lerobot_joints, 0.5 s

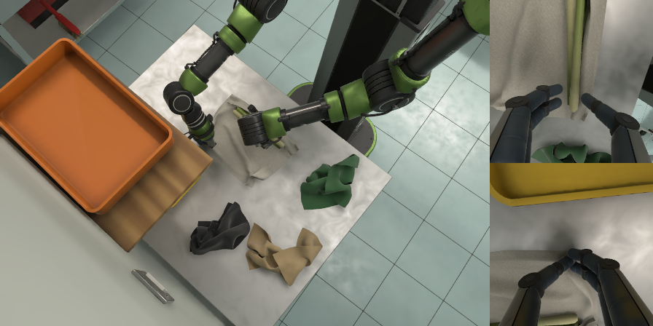R joints 6 7 64 39 -78 73, 472 -198 842, 0 -3 -100, 0 -100 3, 0, tips 0 -6 145, 12 3 146, -12 4 147. L joints -38 10 65 25 -111 36, 328 -38 876, -7 0 -100, -100 5 7, 27, tips 0 23 146, 12 -21 147, -12 -21 147. Torso joints 842. Base. Camera 729 210 2141, -21 -19 -96, -66 75 0
{"right_j1.pos": 6.0, "right_j2.pos": 6.6, "right_j3.pos": 64.1, "right_j4.pos": 39.0, "right_j5.pos": -78.4, "right_j6.pos": 73.1, "right_grip.pos": 0, "right_thumb_x.pos": 0.0, "right_thumb_y.pos": -5.8, "right_thumb_z.pos": 145.1, "right_index_x.pos": 11.5, "right_index_y.pos": 3.0, "right_index_z.pos": 146.2, "right_middle_x.pos": -11.5, "right_middle_y.pos": 4.0, "right_middle_z.pos": 146.6, "left_j1.pos": -38.4, "left_j2.pos": 10.0, "left_j3.pos": 64.6, "left_j4.pos": 25.2, "left_j5.pos": -110.6, "left_j6.pos": 36.4, "left_grip.pos": 21, "left_thumb_x.pos": 0.0, "left_thumb_y.pos": 22.9, "left_thumb_z.pos": 145.6, "left_index_x.pos": 11.5, "left_index_y.pos": -21.2, "left_index_z.pos": 146.6, "left_middle_x.pos": -11.5, "left_middle_y.pos": -21.3, "left_middle_z.pos": 146.6, "t1.pos": 842.3, "forward.pos": 0.0, "left.pos": 0.0, "turn_left.pos": 0.0}

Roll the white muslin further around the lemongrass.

{"right_j1.pos": 6.0, "right_j2.pos": 6.6, "right_j3.pos": 64.1, "right_j4.pos": 39.0, "right_j5.pos": -78.4, "right_j6.pos": 73.1, "right_grip.pos": 0, "right_thumb_x.pos": 0.0, "right_thumb_y.pos": 19.3, "right_thumb_z.pos": 129.7, "right_index_x.pos": 11.5, "right_index_y.pos": -15.6, "right_index_z.pos": 135.9, "right_middle_x.pos": -11.5, "right_middle_y.pos": -15.8, "right_middle_z.pos": 136.0, "left_j1.pos": -32.6, "left_j2.pos": 7.1, "left_j3.pos": 71.3, "left_j4.pos": 32.3, "left_j5.pos": -104.3, "left_j6.pos": 52.2, "left_grip.pos": 27, "left_thumb_x.pos": 0.0, "left_thumb_y.pos": 26.7, "left_thumb_z.pos": 145.6, "left_index_x.pos": 11.5, "left_index_y.pos": -24.8, "left_index_z.pos": 146.6, "left_middle_x.pos": -11.5, "left_middle_y.pos": -24.9, "left_middle_z.pos": 146.5, "t1.pos": 842.3, "forward.pos": 0.1, "left.pos": 0.0, "turn_left.pos": 0.0}
